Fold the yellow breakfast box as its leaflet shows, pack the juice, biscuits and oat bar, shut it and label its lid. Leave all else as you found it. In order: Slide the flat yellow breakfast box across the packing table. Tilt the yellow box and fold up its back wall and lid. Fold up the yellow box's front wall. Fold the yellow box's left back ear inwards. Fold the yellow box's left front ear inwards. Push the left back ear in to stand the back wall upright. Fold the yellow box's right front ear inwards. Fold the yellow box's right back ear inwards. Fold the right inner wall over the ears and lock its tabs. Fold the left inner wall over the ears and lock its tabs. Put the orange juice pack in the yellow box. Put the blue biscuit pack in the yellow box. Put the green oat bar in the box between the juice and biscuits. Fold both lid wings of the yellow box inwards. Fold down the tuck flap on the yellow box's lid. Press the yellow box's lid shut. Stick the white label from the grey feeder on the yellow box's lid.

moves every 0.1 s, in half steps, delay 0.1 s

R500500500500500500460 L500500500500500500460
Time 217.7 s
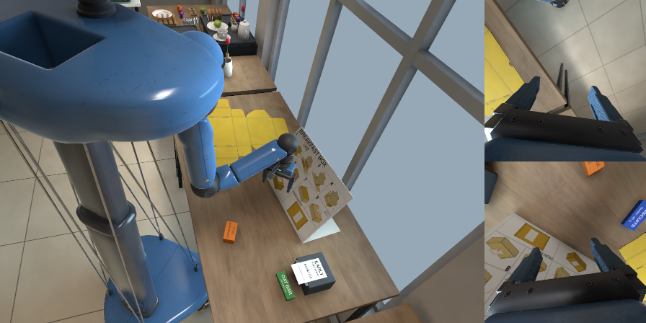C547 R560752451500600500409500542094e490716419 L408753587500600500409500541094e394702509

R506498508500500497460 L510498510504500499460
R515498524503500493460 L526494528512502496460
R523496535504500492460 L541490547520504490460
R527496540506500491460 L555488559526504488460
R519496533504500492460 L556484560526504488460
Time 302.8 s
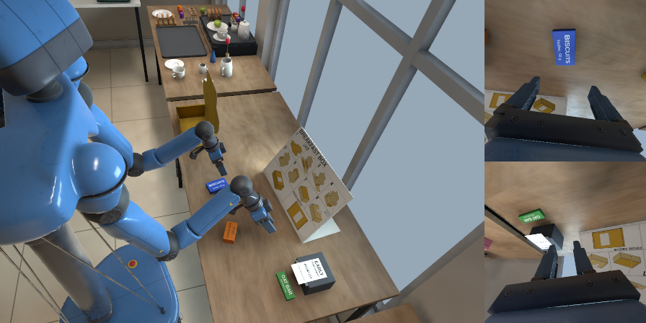C547 R554759405556582486492522597032e461750378 L504767485533594509473500596094e416749465

B500487502
B500493501
hold
hold
hold
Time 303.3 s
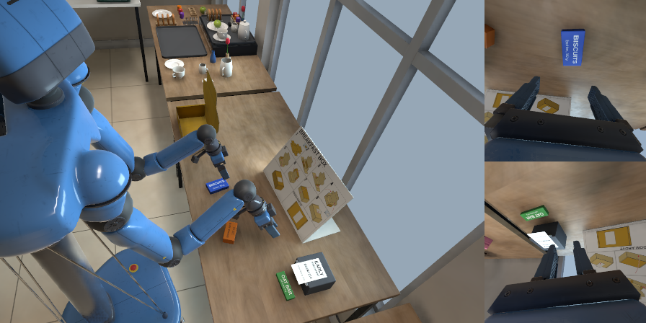C547 R556759402556582486492522597032e464750373 L506767481533594509473500596094e418749459

hold
hold
R503496490499500498500 L506504481498518501500
R504492482498502497500 L511508465498538501500
R506490481495504496500 L515510449498552501500
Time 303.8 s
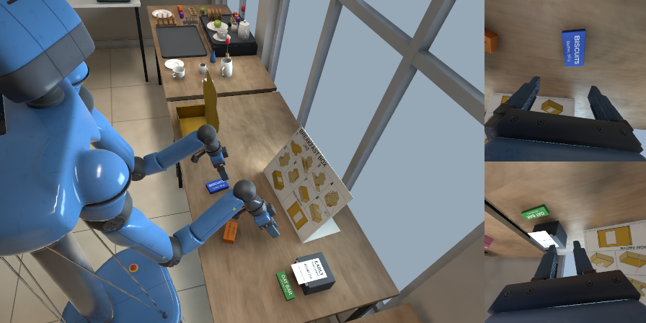C547 R556758400557581485493523597032e463750373 L507768478533594504487501599094e419749459

R506488481493506497500 L517514438497562500500
R505490486496504498500 L517516431496568498500
R504496492496502498500 L514516431498568497500
L514514431498568497500
R500498500500500500500 L513516429496568495500
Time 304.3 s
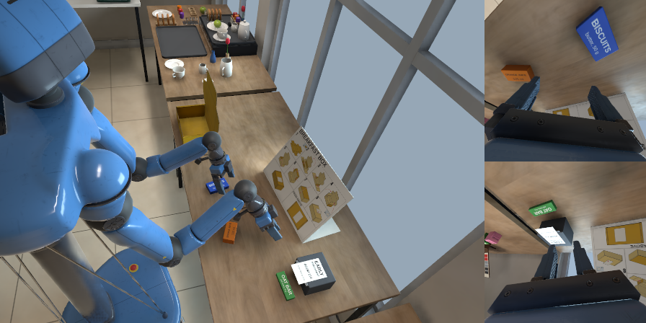C547 R558756397558579480496527596032e464750373 L511772461530594483542502591094e420748458

L512518432498568494500
L512522432499568496500
L516520434500568497500
L517520435500568497500
L516518437499568498500
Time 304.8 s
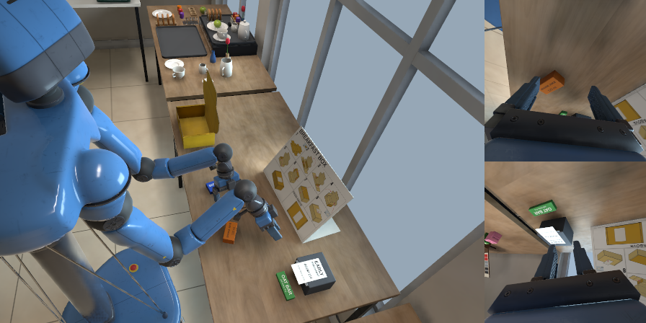C547 R558756397558579480496527596032e464750373 L515778442516593466589501545094e428745456

L513516439499566498500
L511512447497558500500
L508510457497548500500
L505508469497532500500
L500506480497518500500
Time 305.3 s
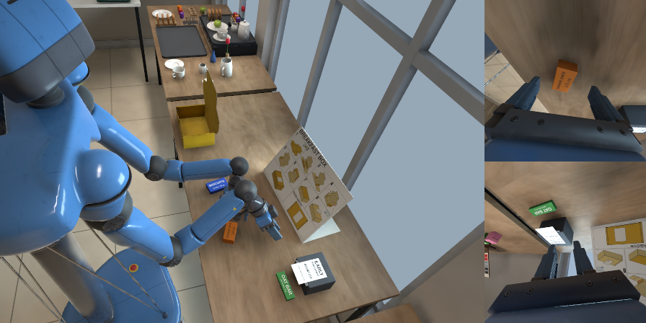C547 R558756397558579480496527596032e464750373 L518782427496592461600501491094e440737451

L500502493
L499500498500502500500
hold
hold
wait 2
L498500501
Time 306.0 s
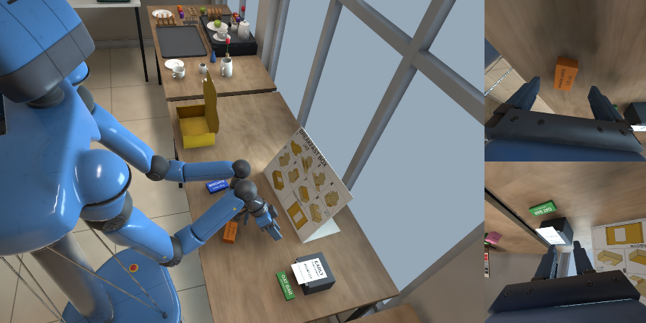C547 R558756397558579480496527596032e464750373 L518782426494592460599501486094e442736450

hold
R498498501
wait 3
L494522495500500500479
L490544490
L489546485
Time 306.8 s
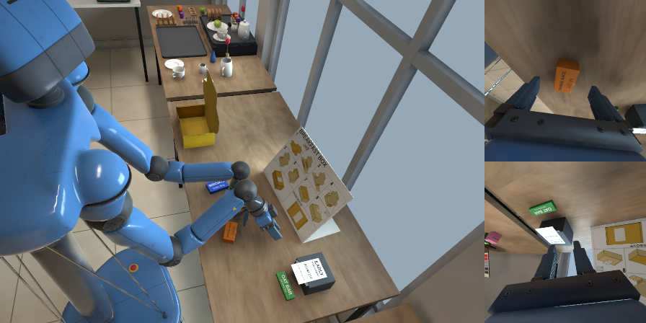C547 R557756397558579480496527596032e464750373 L517786425493592460599501486094e441737450

L494540485
L497534485
L498528487500500500482
L499518491
L499508496
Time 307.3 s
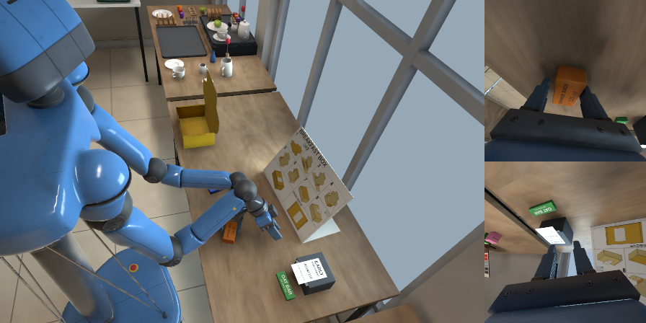C547 R558756397558579480496527596032e464750373 L516796421493592460599501486055e440738449

hold
hold
L500502500500500500495
hold
L497500500500500500495
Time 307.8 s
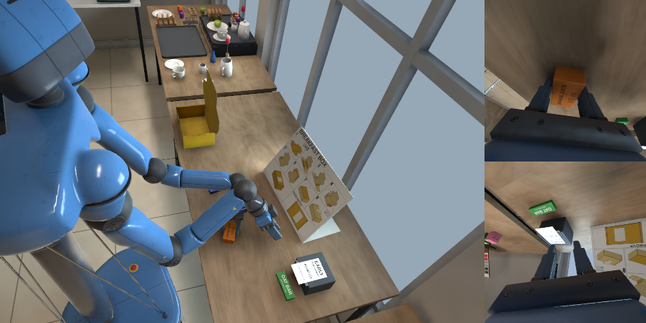C547 R557756397558579480496527596032e464750373 L516796421494592460599501486050e440738449

hold
R500500500 L500502500500500500495
hold
L500502500500500500495
hold
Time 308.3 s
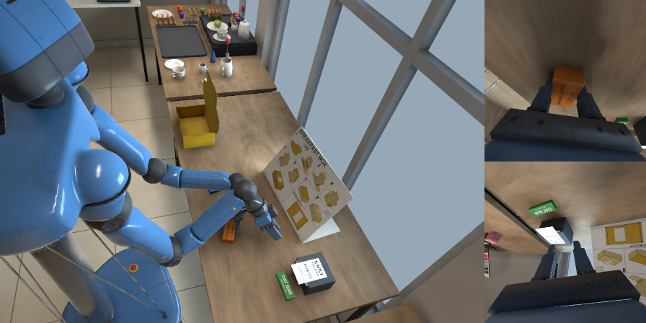C547 R557756397558579480496527596032e464750373 L516796421494592460599500486046e440738448

hold
L500458500
L499420506500498500500
L494432532499488498500
L483466562500478497505
L473482592500466497500
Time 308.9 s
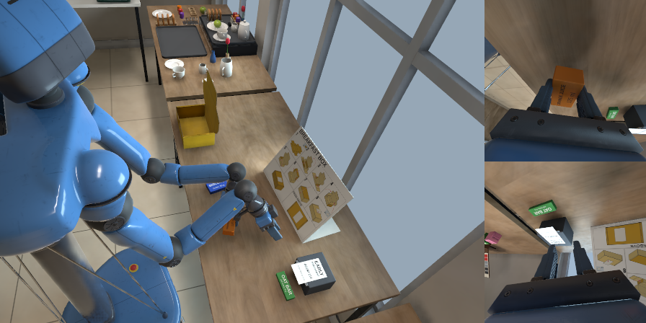C547 R558756397558579481496527596032e464750373 L514784428499592460600499495046e435741451

L464484613502456496500
L459484621501452494500
L458482619502450496500
L457480618502448499500
L457480618502446499500
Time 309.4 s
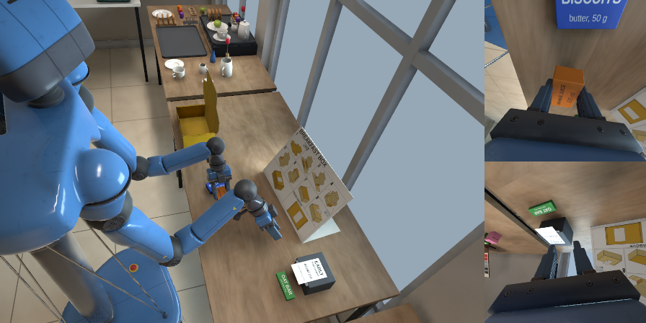C547 R557756397558579480496527596032e464750373 L504780457518592465593495535046e421748459

L455478619500446497500
L457478621500446497500
L458478619500444500500
L458480619500444500500
L458480622500446500500
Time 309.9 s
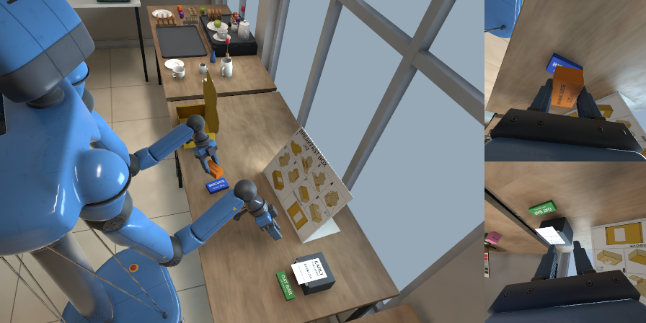C547 R557756397558579480496527596032e464750373 L493774490535591479563494578046e410751465

L458482622497446500500
L459484621497446500500
L461484623498448501500
L458486622498450501500
L458486622497452500500
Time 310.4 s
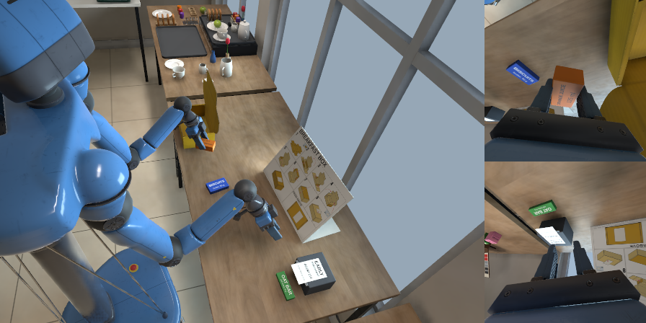C547 R557756397558579480496527596032e464750373 L481770524541591496517497598046e407750473

L457488621497454500500
L457490621498456501500
L460494611497462502500
L467506594497470502500
L484536556500482500500
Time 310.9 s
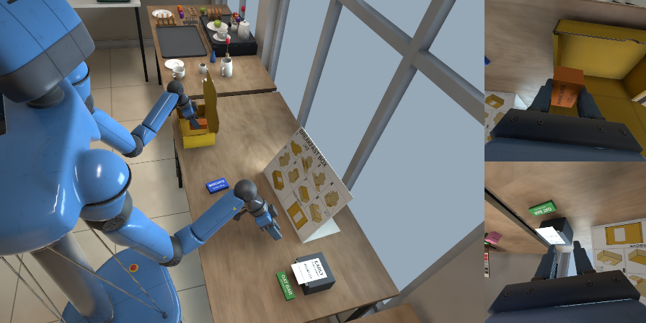C547 R557756397558579480496527596032e464750373 L470768556539592509477501597046e408745487

L501568519
L508582501
L509580499
L506570498500500500500
L504556499
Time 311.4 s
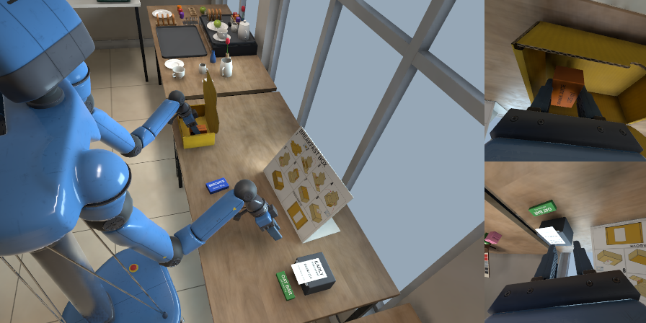C547 R558756397558579480496527596032e464750373 L470787561539592511472501596046e407746487

L503542500
L502530499500500500511
L502514499
L502502499
hold
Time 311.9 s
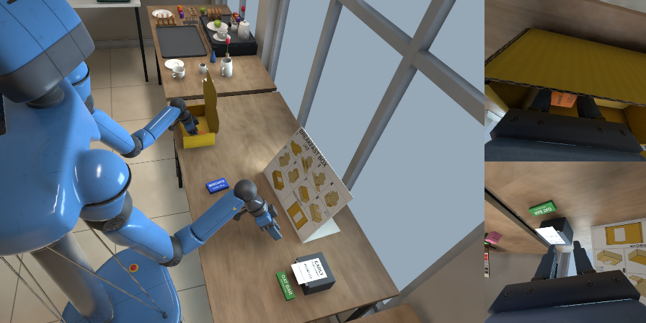C547 R557756397558579480496527596032e464750373 L471796561539592511472501596048e407746486

hold
hold
hold
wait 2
R508506487499486508516 L497478500
R517514473499470518500 L496454498
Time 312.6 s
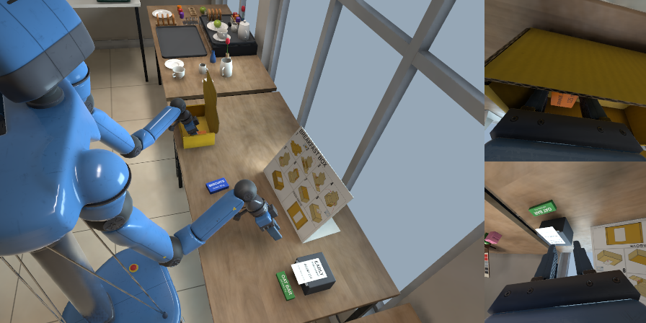C547 R557756397558579480496527596032e464750373 L471796561539592511472501596057e407746486

R523516461499456523500 L496432498
R526518454502444523500 L493418497
R525516450502438520500 L493412497
R522516449505438516500 L496420491500500500537
R522516449505436511500 L514450458501496504500
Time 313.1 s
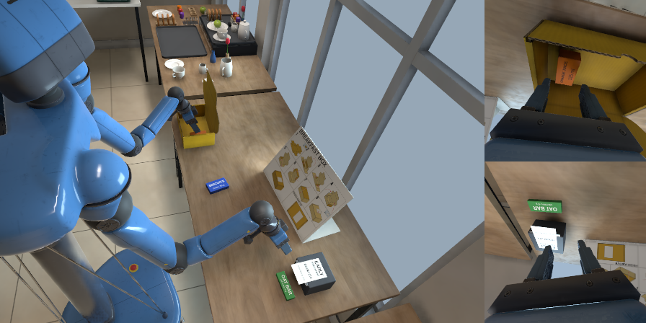C547 R564760386545589504450522584048e471749366 L469777561539591511472501596057e407745488

R522518449505434506500 L532482422501492509500
R522524445505434504500 L541500401501490512500
R522530442505436504500 L543506392501490509500
R521538440505436504500 L543508392502490506500
R519542441504436505500 L540510392501488504500
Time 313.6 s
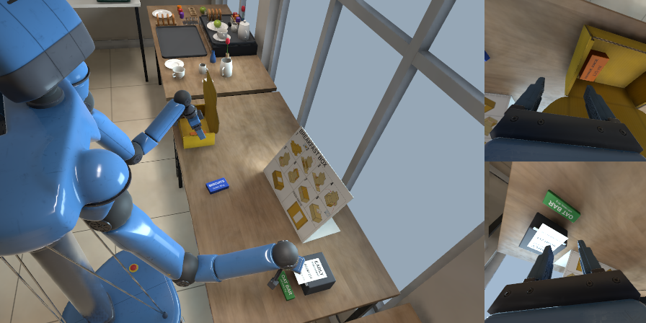C547 R570767371527591532409513539048e480745355 L477771539531594515465497594084e409749477

R513544443501436509500 L538512393500488503500
R507546445500436510500 L536514393498490501500
R498540457499444513500 L536516393497492500500
R492532469499456513500 L534518391497492500500
R493524483499470508500 L533522392496492498500
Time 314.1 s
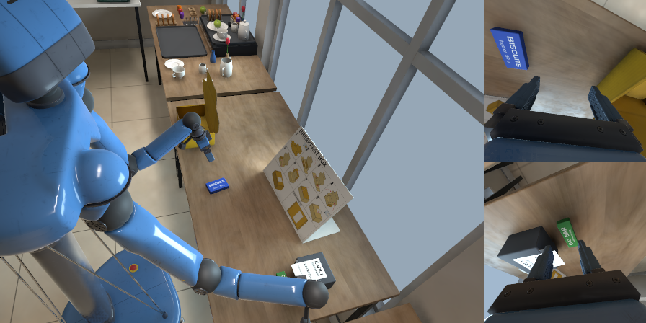C547 R573779356495591541402504481048e497732346 L487774509527594518455495589094e407752463

R494516495498484504500 L530524394495494496500
R496508501 L525524408495496496500
R497502500500500500500 L522524425494496499500
L515522452
L510514476497500500500
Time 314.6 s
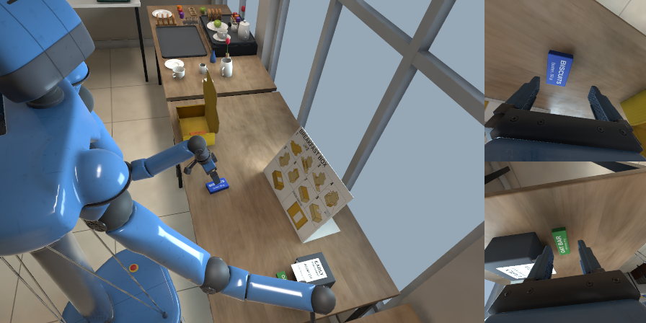C547 R571783354485591540406499467048e501728345 L495781482527595517450499586094e406753456

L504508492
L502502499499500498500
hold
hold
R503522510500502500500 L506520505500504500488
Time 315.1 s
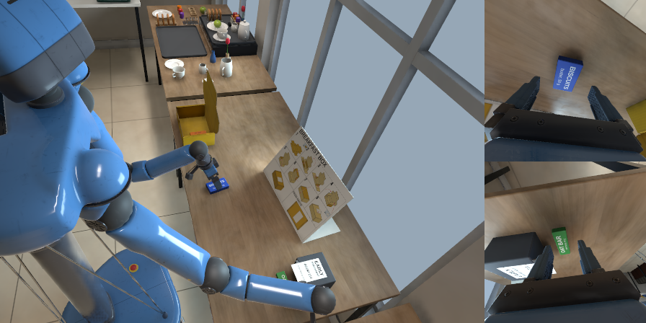C547 R571783354485591540406499467048e501728345 L496783479528595516449500586094e405753455

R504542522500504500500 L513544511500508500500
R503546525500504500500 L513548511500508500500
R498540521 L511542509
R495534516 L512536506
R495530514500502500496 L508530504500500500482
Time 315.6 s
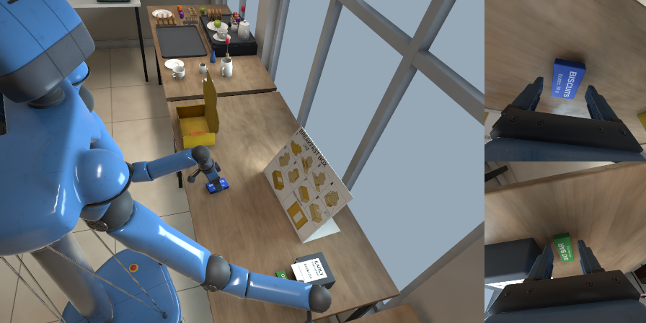C547 R572793359486590540405499469048e501728347 L499793481528595514453500589082e406753456

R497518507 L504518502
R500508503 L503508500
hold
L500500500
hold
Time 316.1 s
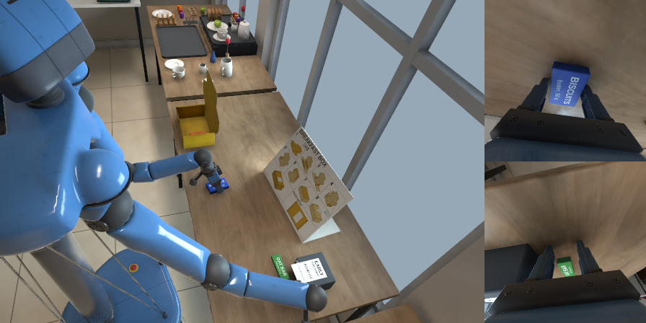C547 R571797361486590541405499470044e501728348 L501798482528595514453500588064e407753456

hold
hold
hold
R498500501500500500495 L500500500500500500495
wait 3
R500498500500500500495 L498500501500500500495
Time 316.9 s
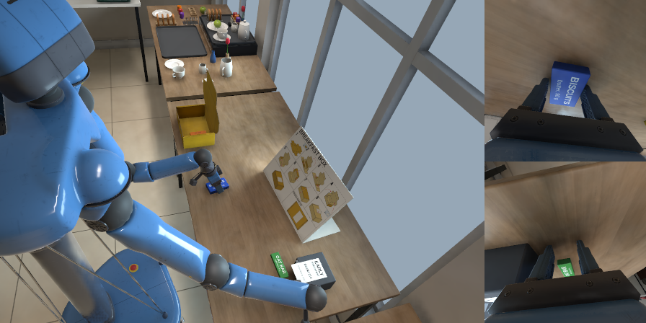C547 R571797361487590540405499470041e501729348 L501798482528595514453500588059e407753456

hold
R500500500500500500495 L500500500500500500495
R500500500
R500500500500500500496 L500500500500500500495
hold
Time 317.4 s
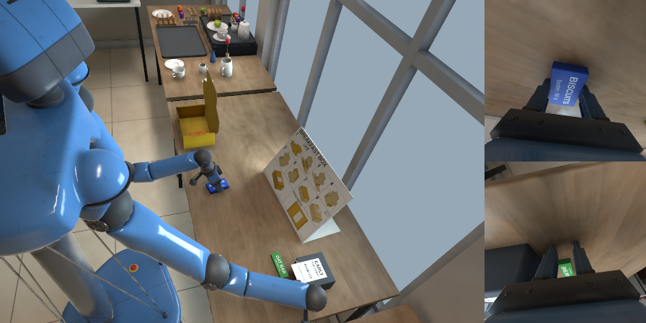C547 R571797361486590541405499470031e501728348 L501798482528595515453500588054e407753456

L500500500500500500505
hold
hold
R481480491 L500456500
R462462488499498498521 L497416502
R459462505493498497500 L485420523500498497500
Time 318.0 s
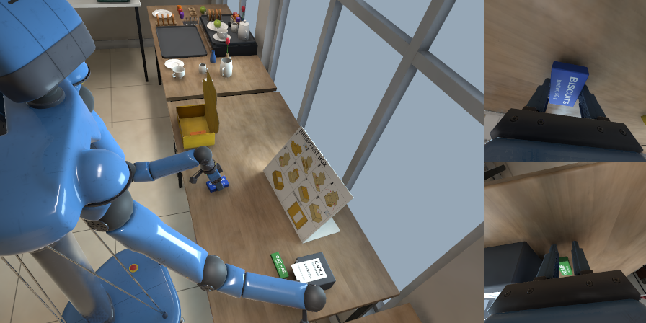C547 R568795360487591540405499470027e499731348 L501791482528595515454500589054e407753456

R467472529488500497500 L471444548501496494500
R472480550485500496500 L458454575501496492500
R476484562484498495500 L450454598504496492500
R478486565483498493500 L446460609504496495500
R480488561481500494500 L448464609505498496500
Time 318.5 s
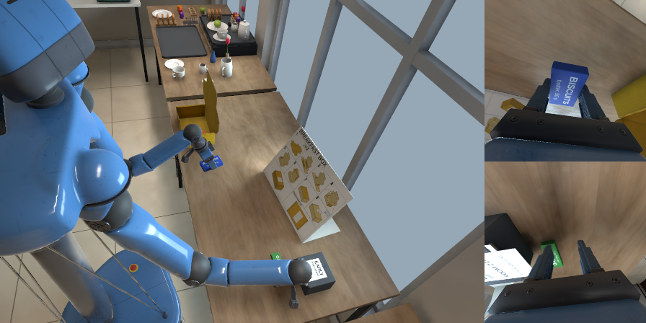C547 R560788373491596526405500469048e485742357 L489775504534592517451502587054e404753461

R486488559484500495500 L450468611506500498500
R500490557486498495500 L452476614507502500500
R516494550490498497500 L457482618506504501500
R531496542494500499500 L461486620504506502500
R526498526497500500500 L461490620504508505500
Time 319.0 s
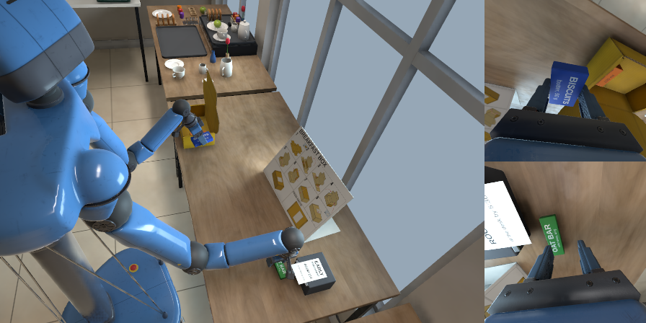C547 R561785386495599514405500468048e485742364 L477769533535591520453499588054e405752469

R513498511 L461492620504508505500
R504498502499500498500 L461492620501510504500
L461494620499510506500
R500500500 L461494620497512507500
L461494617496512505500
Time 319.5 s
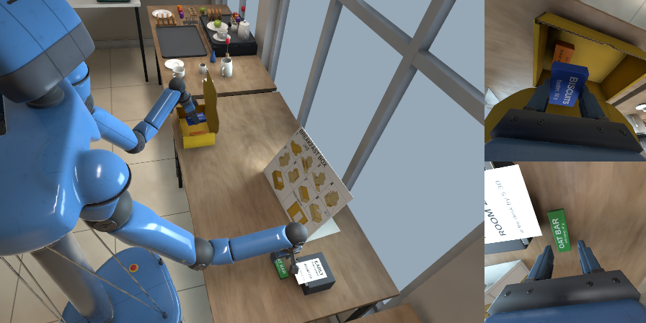C547 R563785389495599513405500468048e489739366 L467768567533593517462497592054e410743490

L465496605495512504500
L472500584495512504500
L482506553497508502500
L493510525498504501500
L500506507
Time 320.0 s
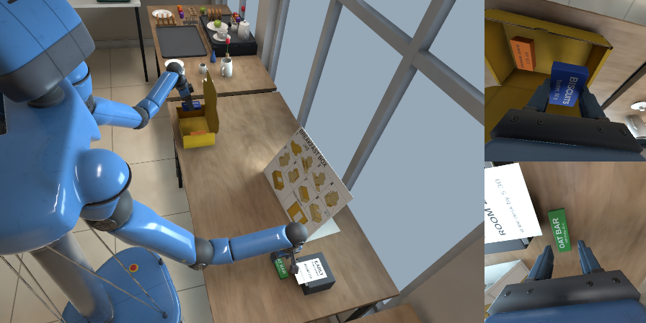C547 R564785389495599513405500468048e489739367 L459768590531595509472501596054e411728512

hold
hold
hold
R501518504 L503524500
R502538506500502500500 L503552500
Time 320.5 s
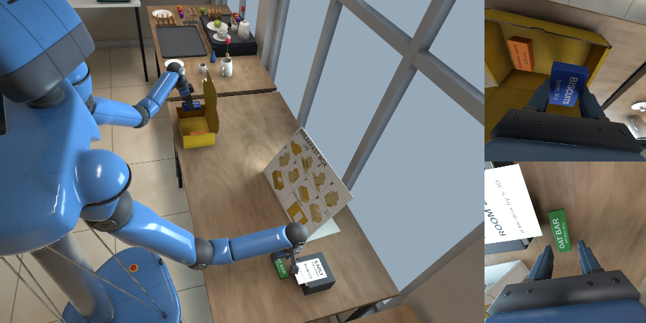C547 R564786389495599513405500468048e489739366 L460769590531595509472500596054e411727512

R502542506 L506572501
R502536506 L507584503
R501532504 L506580501
R498526504 L506566501
R498516501 L504550502
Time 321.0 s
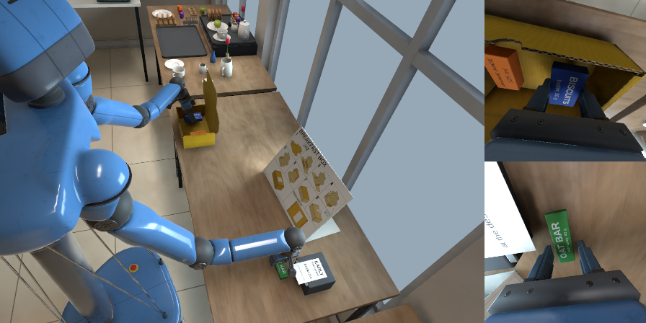C547 R564796391495599513405499469048e489739367 L461790591531595508472501596054e412727512

R497508500 L503534500
L502516499
R500500500 L500504500
hold
R500500500500500500494 L499500498500500500511
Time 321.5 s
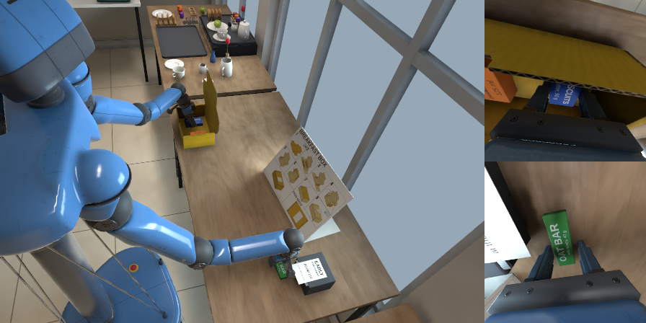C547 R564798391495599513405500469048e488739367 L462797591531595509472500596054e413725514

hold
hold
hold
hold
L498498501
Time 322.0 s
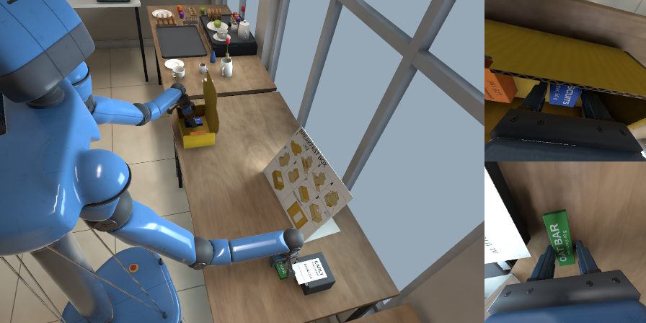C547 R564798391495599513405500469042e488739367 L462797591531595509472500596065e413725514

hold
L500498500
hold
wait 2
R500498500500500500495 L497478500
L496452498
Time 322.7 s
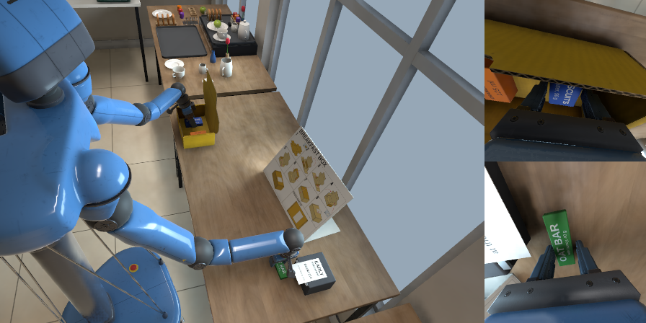C547 R564798391495599513405500469042e488739367 L462796591531595509472500596065e413725514

L496432498
R499500498 L493420497
L493414497
R500500500500500500495 L493422497
L496452498
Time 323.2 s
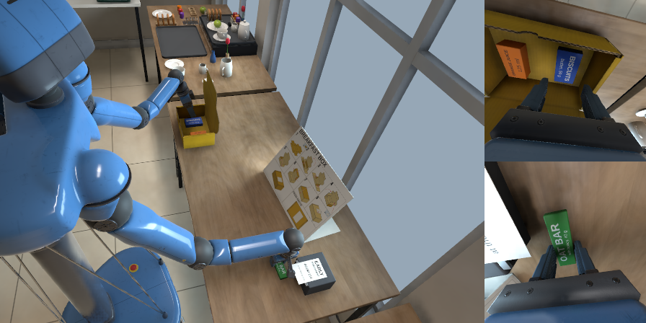C547 R564798391495599513405500469034e488739367 L460776590531595509472500596065e411728512

R500500500500500500495 L500484500
hold
R500500500500500500495
hold
R499500498500500500505
R497496500 L500494500500500497495
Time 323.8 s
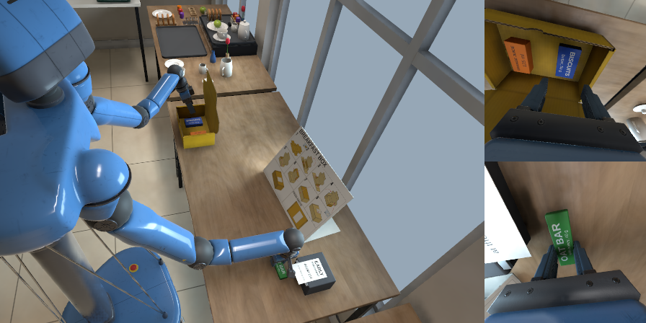C547 R564798391495599513405500469032e488739367 L460772590531595509472500596065e411727512

R488478497 L505470506503498488500
R477458492 L512440513506496478500
R470448490 L520408510508498470500
R472450496500502500500 L526388501507500465496
R481464519498514501500 L529384492507504465500
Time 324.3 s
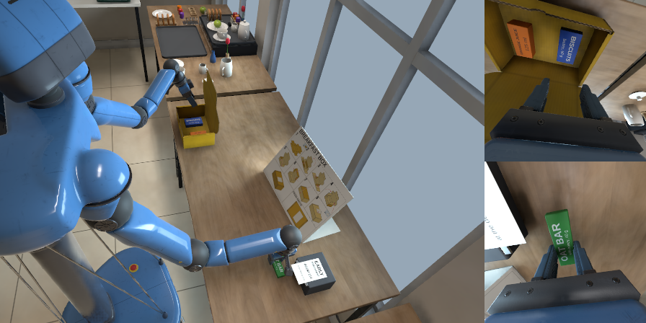C547 R560791390496599513405500469032e484742366 L463759592545588513470501596060e409728512

R492480540497526500500 L533386481505510469500
R500486547493528497500 L539388472501514474500
R503486542492524499500 L543392464499518478500
R504486529493516497500 L551398458501524484500
R500492517497510500500 L561406455500526490500
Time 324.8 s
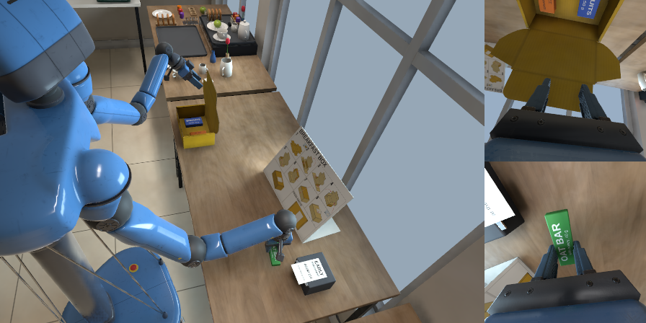C547 R558784399499600509401500489032e483742371 L473728586568573510481505598056e409725515

L582426460504524495500
R500498500500500500500 L601452469509524499500
L612482473514520499500
L613504475519514496500
L599516473521510492500
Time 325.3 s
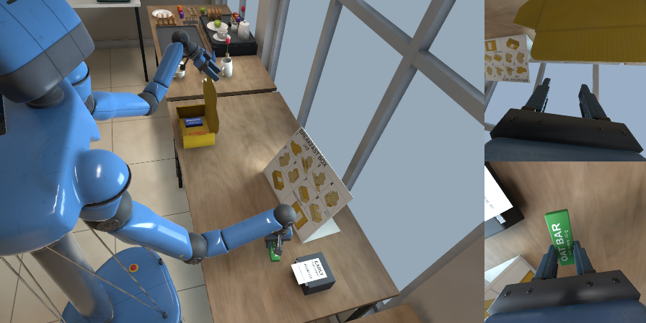C547 R558783401500600507400500493032e484741372 L497711576572569498504499600056e422714518

L579516472520508490500
L550514476514506492500
L525508484508502494500
L510502493503500498500
hold
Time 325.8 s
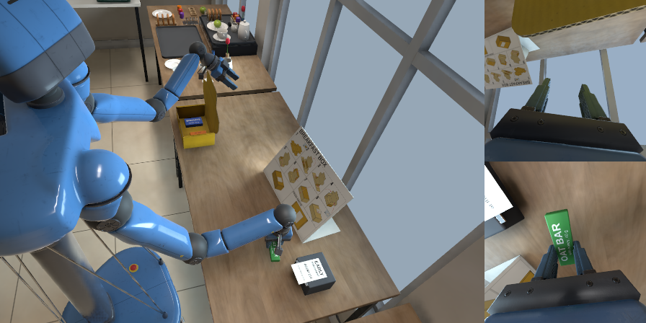C547 R558783401500600507400500493032e484741372 L516715569576564503510484598056e430717512

hold
B500501500
L500500500 B500503499
B500508498
B499514497
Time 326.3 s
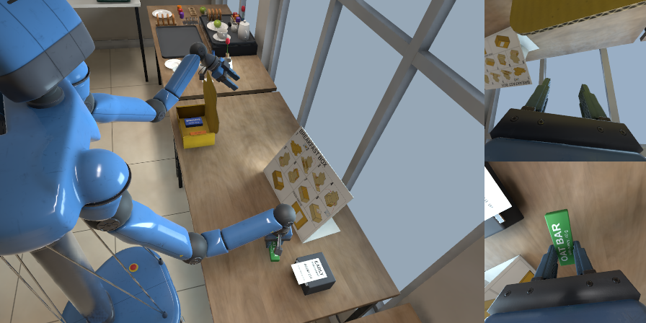C547 R557783401500600508400500493032e483741372 L516715569576564503510483598056e430717512

B499520496
B499525495
R497498502 B499530494
B499535493
B499540492
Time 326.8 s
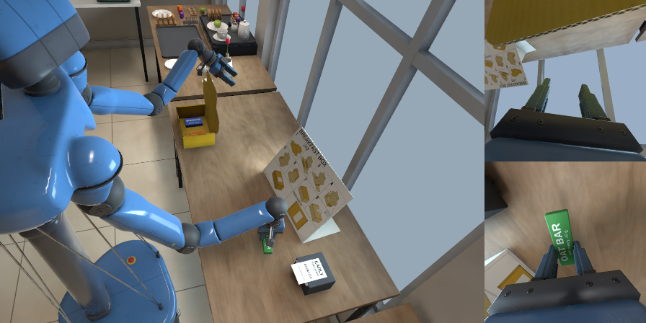C547 R550783410500600508400500495032e477741381 L513715579576564502512483598056e426717521

B499544491
B498548490
B498551489
B498554489
B498557488
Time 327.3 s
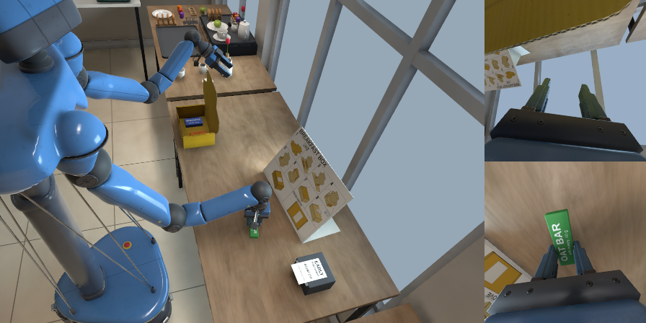C547 R538783427500600508400500499032e464741400 L506715597576564499516483597056e418717542

B498559487
B499561487
B499562488
B498563487
B498562487
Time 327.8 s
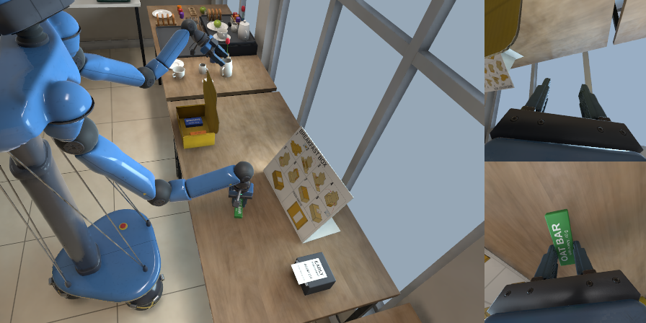C547 R523783449501600507400500504032e447741426 L500715621576564495521483596056e409717570

B498562487
B498561487
B498560487
B498558488
B498556488
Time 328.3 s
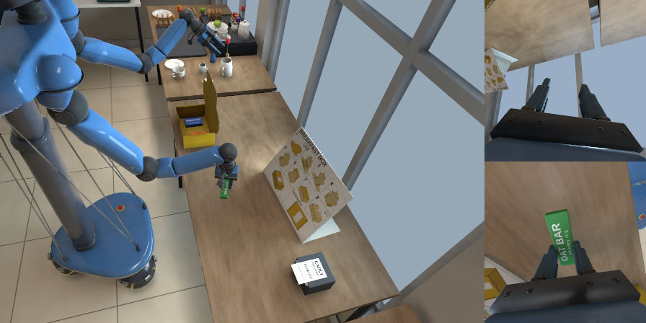C547 R508783473501600507400500509032e432741453 L494715645576564491525483595056e400717599

B498554489
B499550490
B499546490
B499542491
B498538492
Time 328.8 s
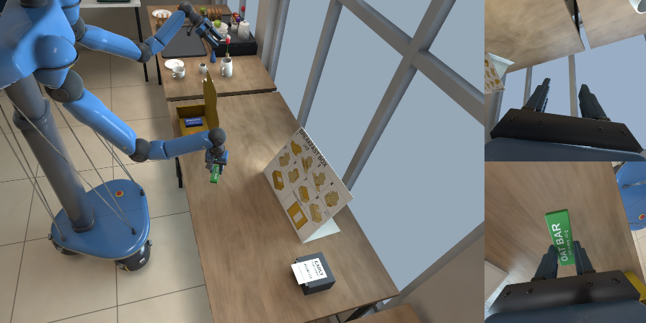C547 R497783493501600507401500513032e420741477 L490715666576564488529483594056e395717624

B498533493
B499528494
B500522496
B499517497
B499512497
